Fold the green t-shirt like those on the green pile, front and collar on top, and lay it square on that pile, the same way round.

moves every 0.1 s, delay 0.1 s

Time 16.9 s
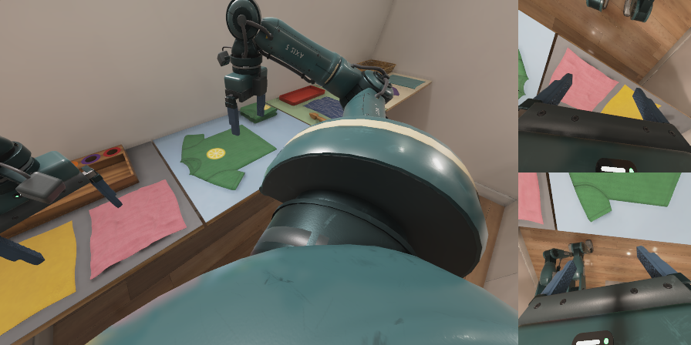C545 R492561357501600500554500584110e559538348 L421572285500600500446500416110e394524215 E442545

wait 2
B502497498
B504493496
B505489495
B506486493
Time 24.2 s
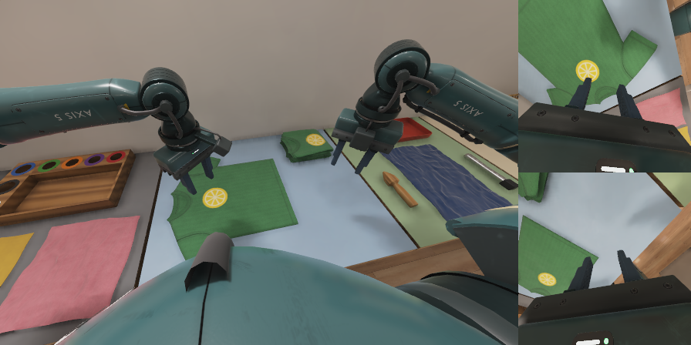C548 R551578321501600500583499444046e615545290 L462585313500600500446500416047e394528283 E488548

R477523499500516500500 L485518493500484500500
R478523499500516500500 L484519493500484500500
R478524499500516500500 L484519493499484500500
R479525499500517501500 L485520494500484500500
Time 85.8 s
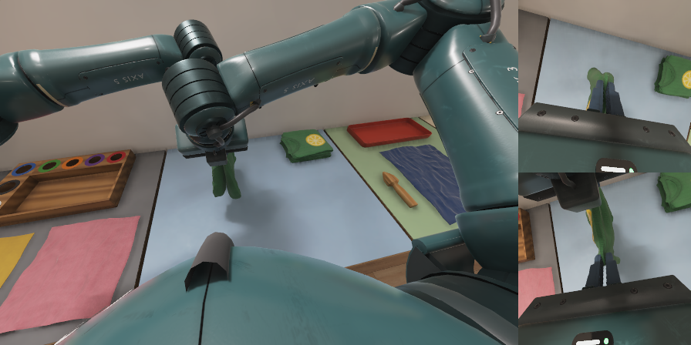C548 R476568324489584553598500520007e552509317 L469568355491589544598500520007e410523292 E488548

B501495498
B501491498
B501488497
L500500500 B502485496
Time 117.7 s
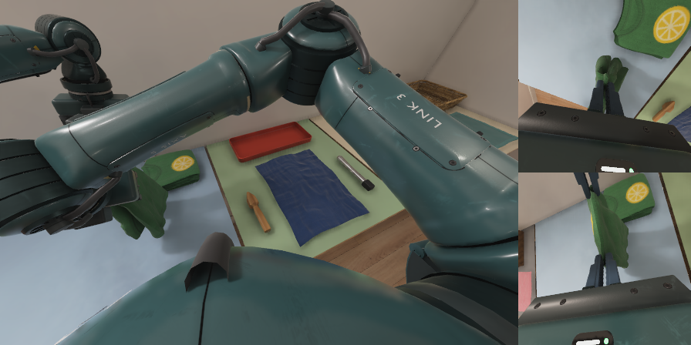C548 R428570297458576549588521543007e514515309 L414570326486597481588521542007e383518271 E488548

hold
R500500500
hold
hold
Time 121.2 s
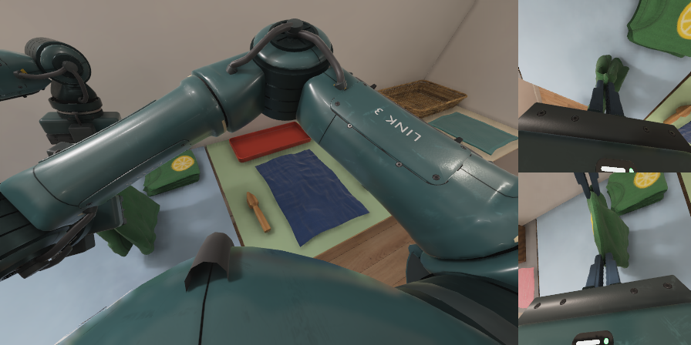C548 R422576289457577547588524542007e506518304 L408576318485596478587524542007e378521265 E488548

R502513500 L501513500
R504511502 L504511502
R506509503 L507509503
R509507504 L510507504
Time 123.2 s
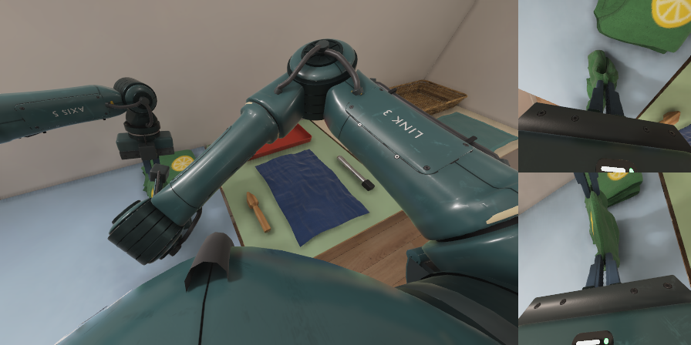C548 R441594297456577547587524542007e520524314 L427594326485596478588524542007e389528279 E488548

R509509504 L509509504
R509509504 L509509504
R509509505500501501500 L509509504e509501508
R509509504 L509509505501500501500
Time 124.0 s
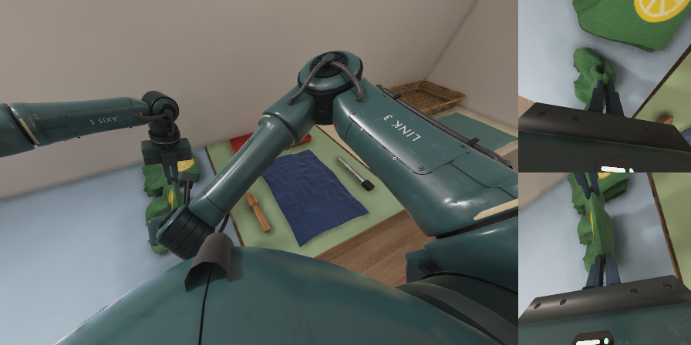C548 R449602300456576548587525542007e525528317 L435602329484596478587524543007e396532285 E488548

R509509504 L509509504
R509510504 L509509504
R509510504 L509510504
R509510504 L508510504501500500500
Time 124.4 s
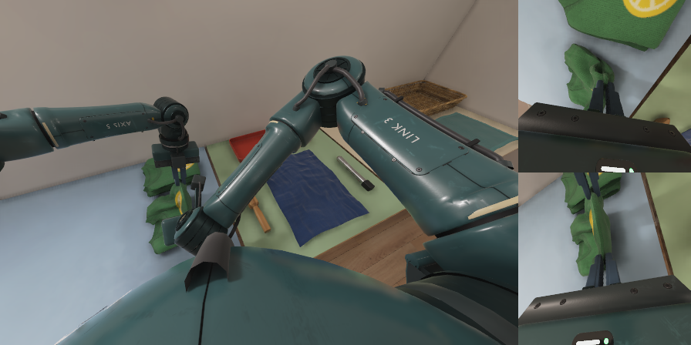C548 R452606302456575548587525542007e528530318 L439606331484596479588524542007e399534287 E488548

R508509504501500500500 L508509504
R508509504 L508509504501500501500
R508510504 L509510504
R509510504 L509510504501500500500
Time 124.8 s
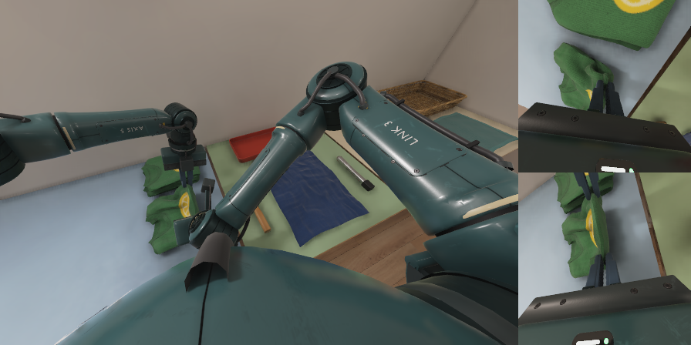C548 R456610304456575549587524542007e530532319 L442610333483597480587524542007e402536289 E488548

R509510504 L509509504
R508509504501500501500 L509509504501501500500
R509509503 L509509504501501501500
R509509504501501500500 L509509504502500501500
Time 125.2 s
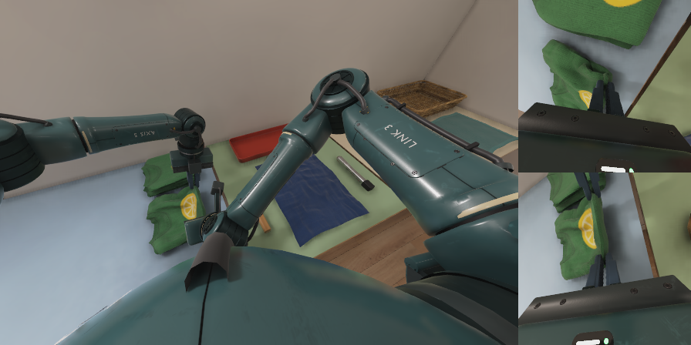C548 R460614305455574550587525542007e533535320 L446614334483597482588524542007e406539291 E488548

R509509505501501500500 L509509504502500501500
R509508504 L509509504502501501500
R510508504501500501500 L509509504502501501500
R509508504 L508508504
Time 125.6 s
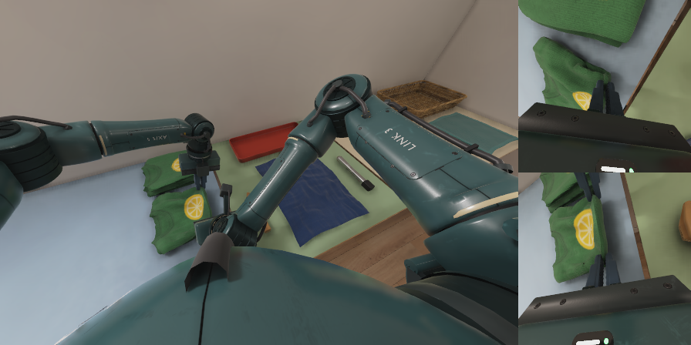C548 R464618307455574551587524542007e536537321 L450618336481597484588524542007e410541293 E488548

R507507503501501501500 L507506504502500500500
R505505503501501500500 L505504503
R504503502501500500500 L504503501
R502502501 L502502501
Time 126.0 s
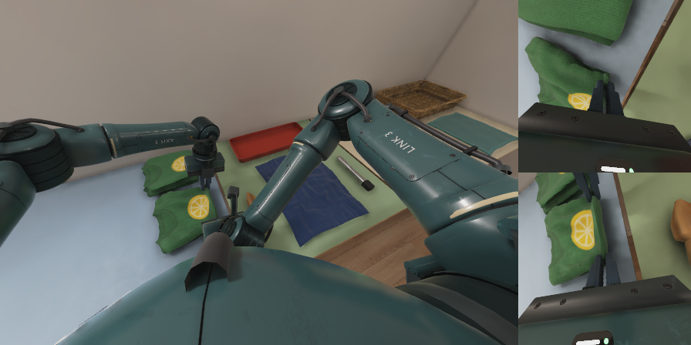C548 R467620308455572552588525542007e538539321 L453620337481597486588523542007e413542294 E488548

hold
hold
hold
L500500500500500501500
hold
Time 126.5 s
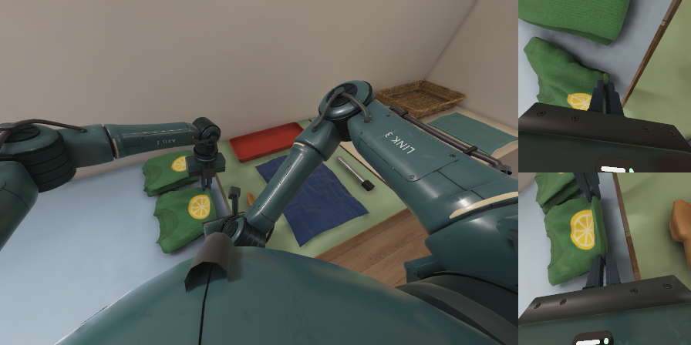C548 R467621309455572552587525542007e539540321 L453621338481597486588523542007e414543294 E488548

hold
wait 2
R498497499 L498497499
R495493498 L495494497501500500500
R492489496 L492489496502501501500
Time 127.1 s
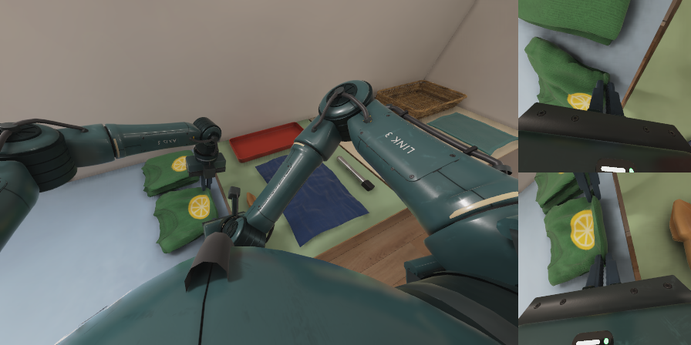C548 R467620308455572552587525542007e539540321 L453621337480597486587524542007e414542294 E488548

R489486494 L489486495
R487483493 L487482494501500501500
R485480493 L485480493502500501500
R485480493 L485479493502501502500
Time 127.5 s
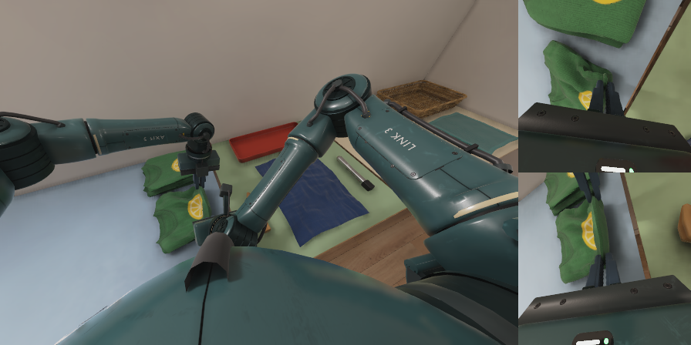C548 R462615306455572552587525542007e535536321 L448615335478597489587524542007e408538292 E488548

R485480493 L484480493501501502500
R485479493 L484480493501500501500
R484479494 L485479493502500501500
R484479494 L485479493502501502500
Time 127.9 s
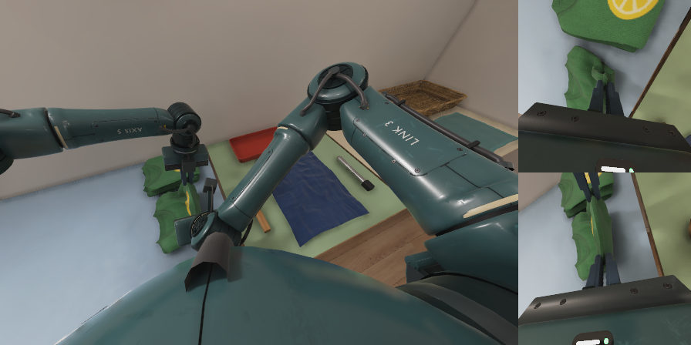C548 R456606303455572552587525542007e530532319 L441606332476597492587525542007e401532288 E488548

R485479494500500501500e490486495 L485479494
R485479494 L485479494501500501500
R485479494 L485479494501500502500
R485479494500500501500 L485479494502501502500e489484488
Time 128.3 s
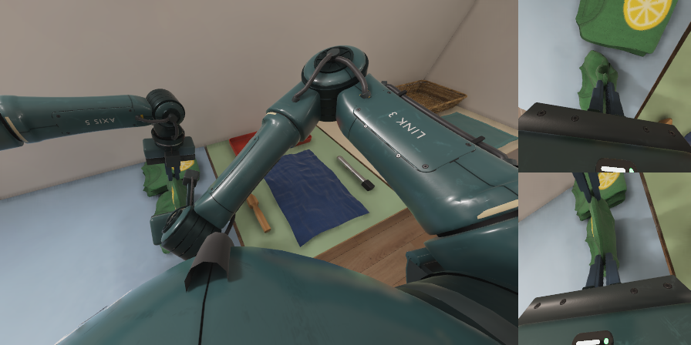C548 R449597301454572552587525542007e526526317 L435597330474596494587526542007e395527283 E488548

R485478493 L484478494502501502500
R484478493499500501500 L484478494501501502500
R483478494 L484478494501500502500
R485479495500499501500 L485478495501500502500
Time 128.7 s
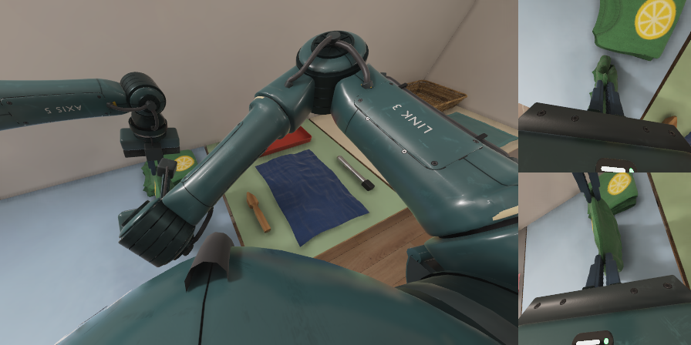C548 R442587298453572552587527542007e522522315 L428587327471596497587527542007e390521278 E488548

R485478496500499502500 L485478496501501503500
R486478499499500502500 L486479498501501503500
R486479501 L486479501502501503500
R485479505499500502500 L485479504502501503500
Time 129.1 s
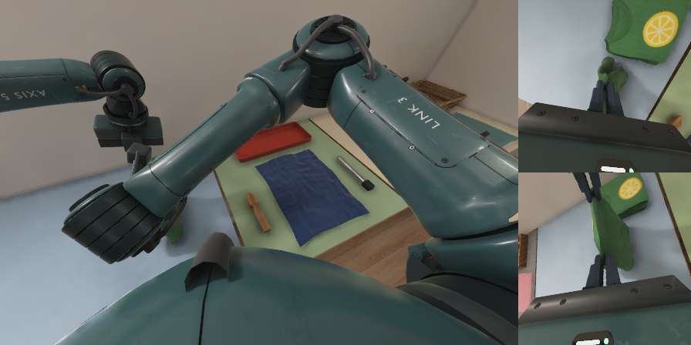C548 R436578297452571551586529542007e520518313 L422578326468595499586530541007e386517273 E488548

R484479507499500503500 L484479507502501504500
R484480510499500503500 L483480511503501504500
R482483513499500503500 L482482513503501504500
R482488515 L482488514502501505500
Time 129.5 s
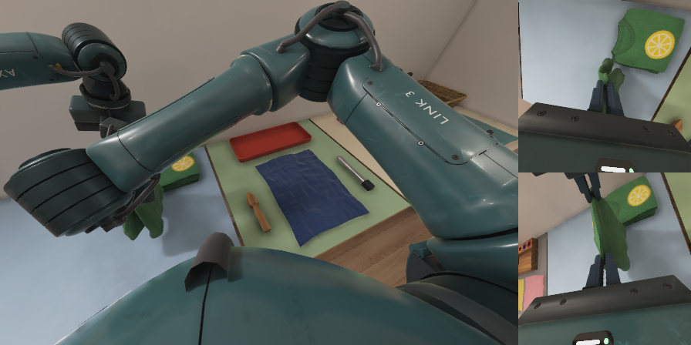C548 R429569300450570550585532541007e519515311 L415569329463593503585532541007e385513271 E488548

R482494516499500503500 L483494516502502505500
R482497517499500503500 L482498517502502505500
R482498518499500503500 L481499518502501504500
R482499519499500503500 L481499519502501504500
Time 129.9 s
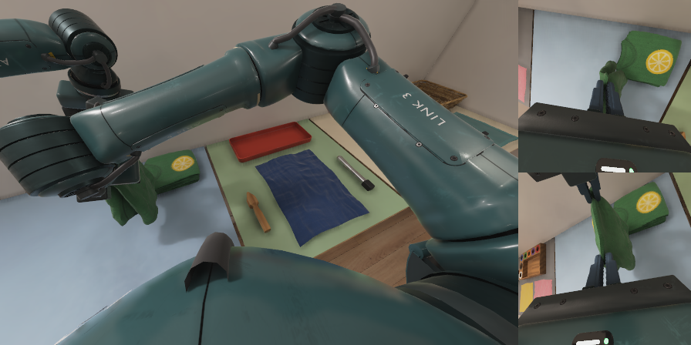C548 R421566307447569549584536540007e518516311 L407566335457590507584537540007e386513271 E488548

R481499520500500504500 L480499520502502505500
R480499520500500504500 L480499520502502505500
R480499519499500504500 L481499519502502505500
R481500519499500504500 L481500519502501505500
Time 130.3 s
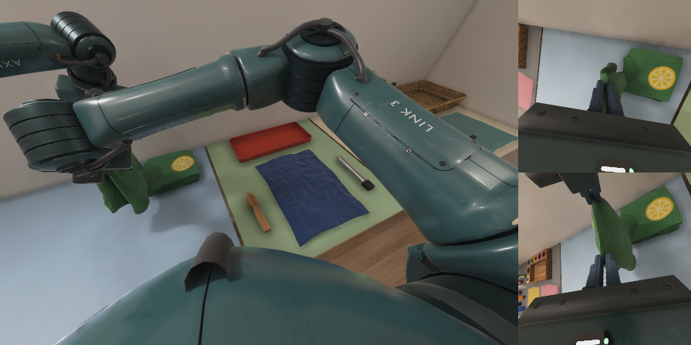C548 R413565315444567549582540540007e515519311 L399565344452587510582541540007e387513273 E488548

R482501518499500504500 L481502519502501505500
R481504518499501504500 L481504518502502505500
R481505518499501504500 L482505517502502506500
R483506515499500504500 L483506515501502505500
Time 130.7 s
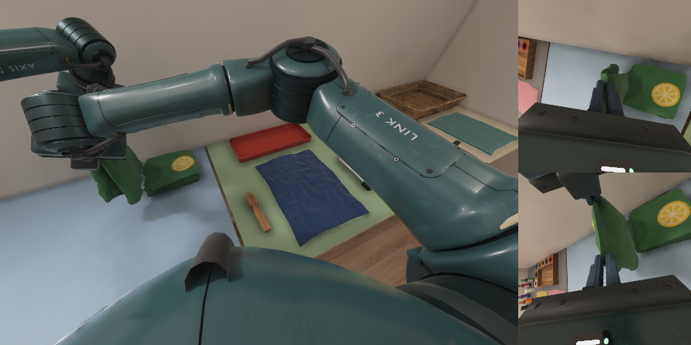C548 R405566323441565548580545539007e511523309 L391566352446583514580546539007e389515276 E488548

R487506514499500503500 L486506514501502504500
R490506511499500503500 L489505511501501503500
R493504507 L493504507501501503500
R496501503 L497502503
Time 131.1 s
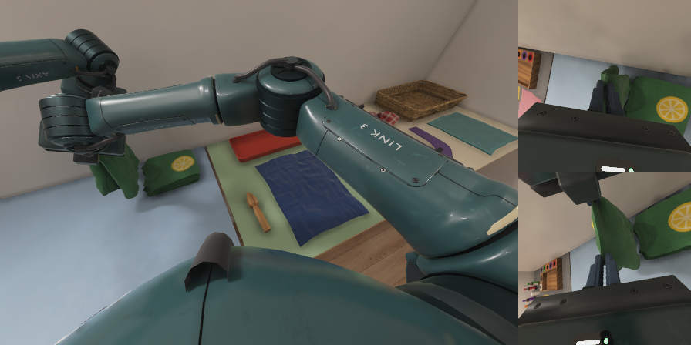C548 R399569329438563547578549538007e508528308 L385569358442579516578550538007e392517278 E488548

L499500501
R500500500
hold
hold
hold
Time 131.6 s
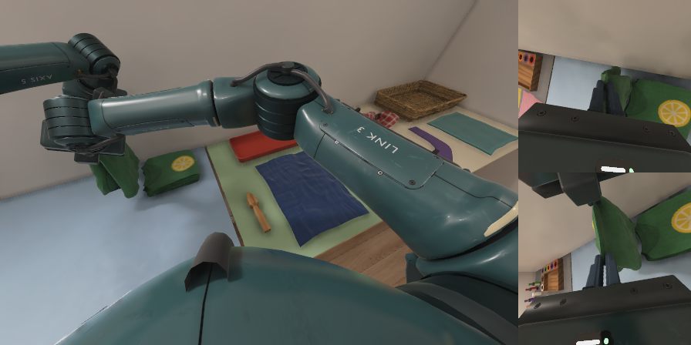C548 R398569330438562547578550538007e507528307 L384569359440579517578551538007e392518279 E488548

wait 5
R501501501 L501501501
R502502501 L502503502
R504504502 L504504503500500499500e504499503
R506506503 L506505504
R507507504 L508506505
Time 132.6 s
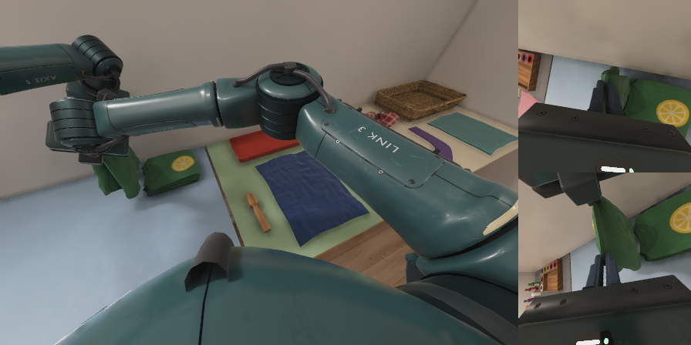C548 R399570331438562547578550538007e508529308 L385570360441579517578550538007e393518280 E488548

R508507505 L509508505
R509507505 L509507505501500499500
R509507504 L509507504
R509508504501500499500 L509508504
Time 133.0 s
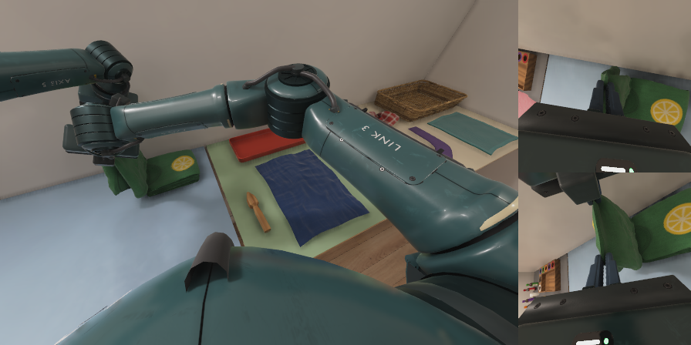C548 R403573333437562547578550538007e511530310 L389573362442579517578549538007e395519282 E488548

R509508504 L509508504500500499500
R510507505 L509507504
R510507505 L509507504
R509508504500500499500 L509508505501500500500
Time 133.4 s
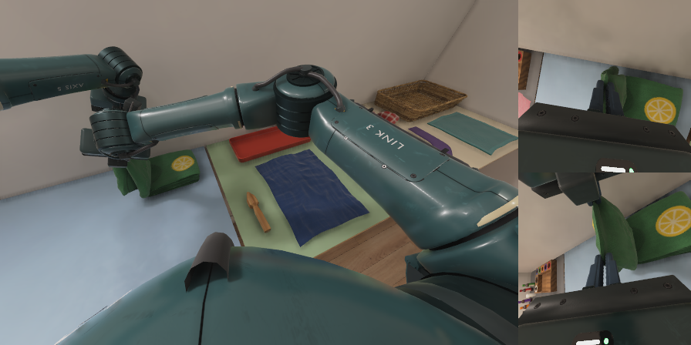C548 R407577334438563547578549538007e515531312 L393577363443580517579548538007e397520284 E488548

R508508505 L509508505
R508507504 L508507504
R509507505 L508507504
R509508505 L509508505501500500500
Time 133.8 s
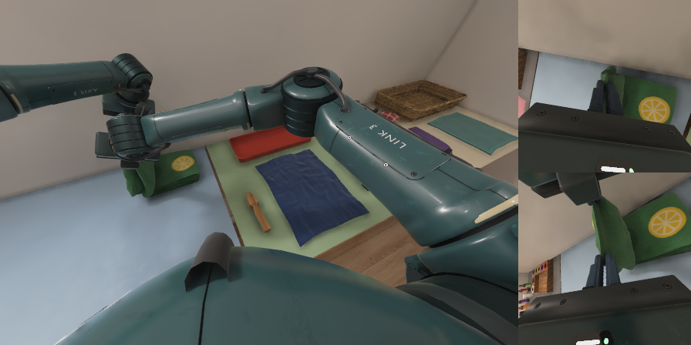C548 R411580336439563547579548538007e518532314 L397580365443580518579548539007e400522286 E488548

R508508504 L509508505
R508508505500501499500 L508508505501501500500
R508508505 L508508505
R508508505 L508508505
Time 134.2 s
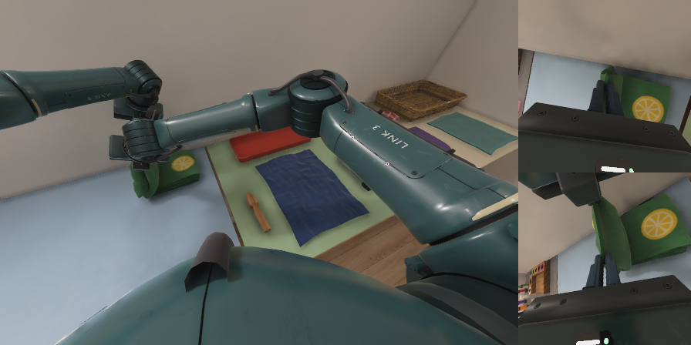C548 R414583338439564548580547538007e521533316 L400583367443580520579547539007e403524288 E488548

R508508505501500500500 L508508505501500500500
R508508505 L508508505
R508508504 L507508504501501500500
R508508505 L508508505501501500500
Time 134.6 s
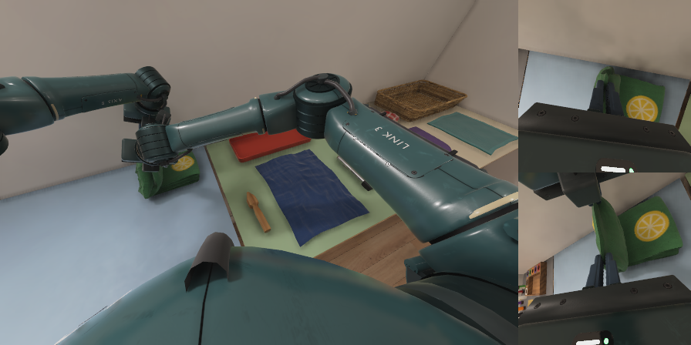C548 R418587340439563548580547538007e524535317 L404587369443580520579547539007e406527290 E488548

R508508505500500499500 L509508505501501500500
R508509505 L508509505
R508508505 L507509505501500500500
R508508505 L508509505502500500500
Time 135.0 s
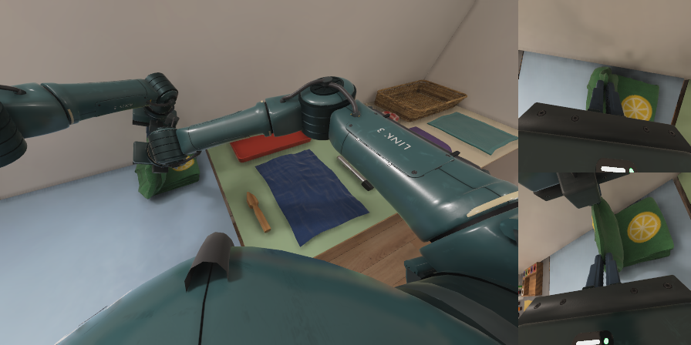C548 R421591342440564548580546538007e526537318 L407590372444580522580546539007e408529292 E488548

R508508504 L508508505
R508509504 L507508504501501500500
R508509505 L508508504
R507509505 L507509505501501501500
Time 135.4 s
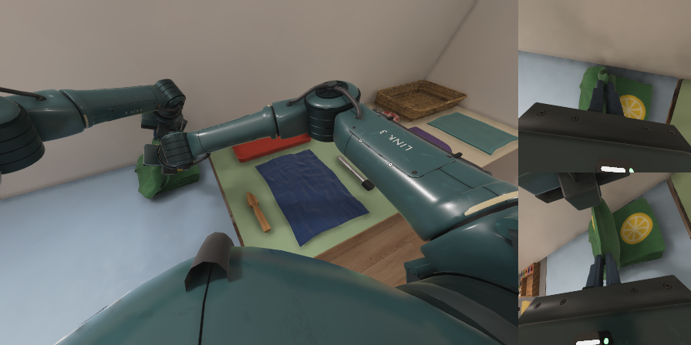C548 R425594344440564548580546538007e530538319 L410594373444579524580545539007e411531293 E488548

R507508505 L508508505
R508508505 L508508505502501501500
R508509505 L507508505
R507509504 L507509505501501500500
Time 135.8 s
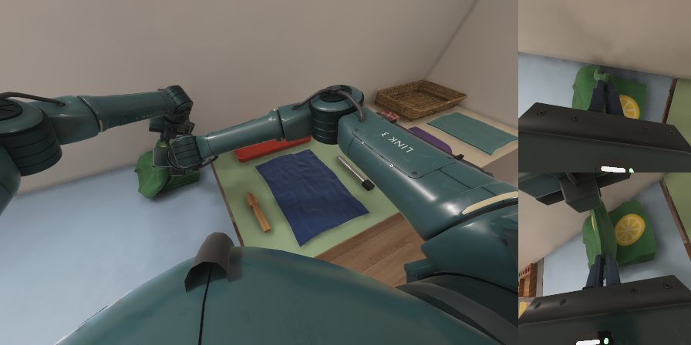C548 R428598346440564548580546538007e532541320 L414598375443578526580545539007e415534295 E488548

R507509505 L508509505501501500500
R507508505 L508509504502501501500
R507509504 L508509504
R507509504 L507509505501500501500
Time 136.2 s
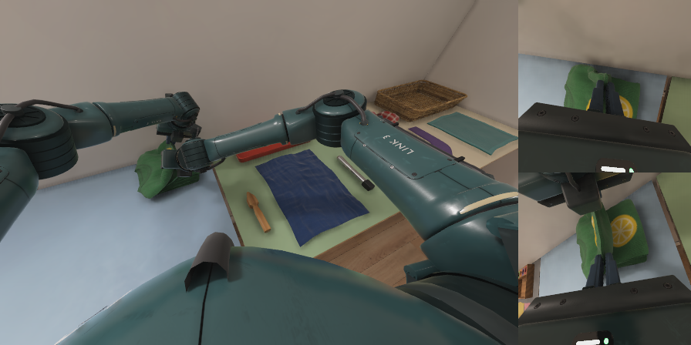C548 R431602348440564548580546538007e535543320 L417602377443577528580545539007e418537296 E488548

R508509505 L507508505501501501500
R508508505 L508509505
R507508504 L507508505502501501500
R507508505 L507508505
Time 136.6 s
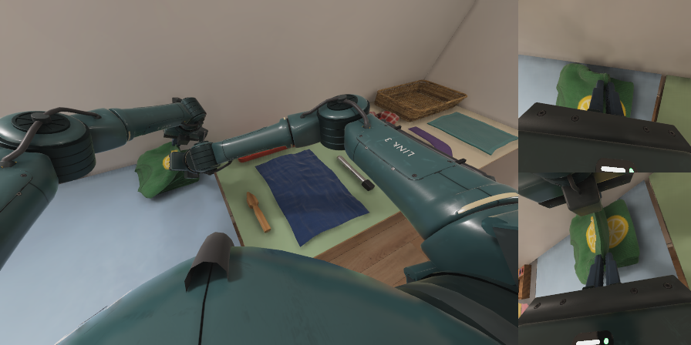C548 R434605350440564548580546538007e538545321 L420605379443576530580545539007e423540297 E488548

R508509506 L507509504502501501500
R508509505 L508509505
R508508505 L507508505502501501500
R507508505 L508508505
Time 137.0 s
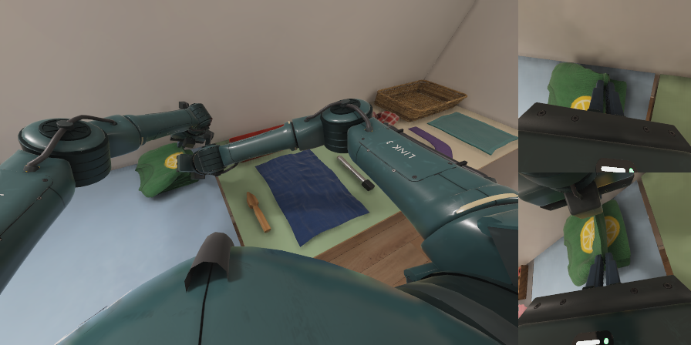C548 R438609352440564548580546538007e540547321 L423609381442575532580545539007e427543298 E488548

R507508505 L507508505501501501500
R507507504 L508507505501501500500
R506506504 L506507503502501500500
R504505503 L505505502
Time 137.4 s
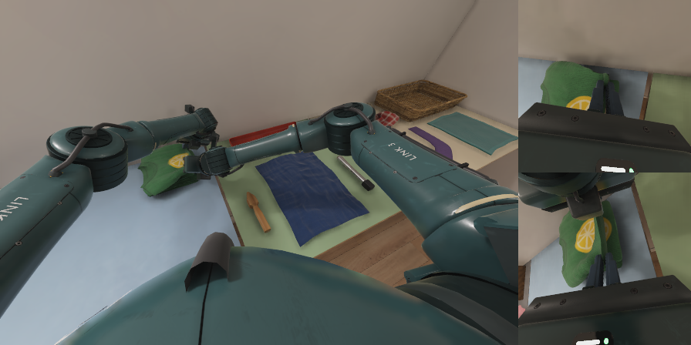C548 R441612354440564548580546538007e543549321 L427612383442574534580545539007e432547298 E488548

R503503503 L502503502
R502502502 L501502502
L501501501
hold
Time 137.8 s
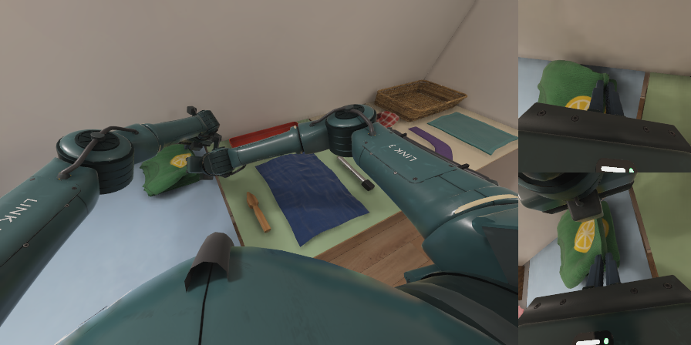C548 R442614355440564548580546539007e544550321 L428614384442573535580545539007e434548298 E488548

hold
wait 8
R500498500501500500518 L500499500500500501518
R500497500 L500498500
L501498500500500500500
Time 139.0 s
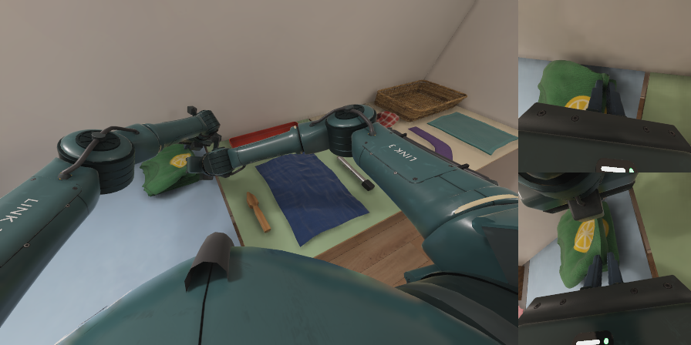C548 R442613355440564549580546539016e544550321 L428613384441573535580545539014e434548298 E488548

L500499500
hold
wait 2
R503498499500500499500 L502498500501500500500
R505495498500500498500 L505495499501501499500
